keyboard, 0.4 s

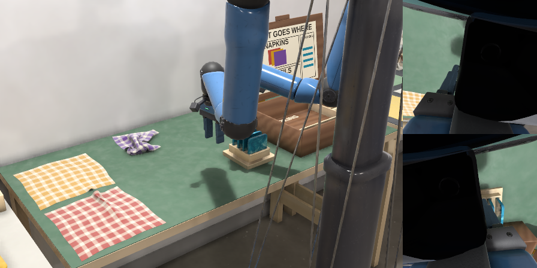R 129 716 1580, 3 100 -4, -59 5 81, 52. L 37 715 1514, 3 100 -4, 59 -5 -81, 52. Base. Camera 1678, 0 42 91, 100 1 0

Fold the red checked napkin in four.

B -2 110 0.1
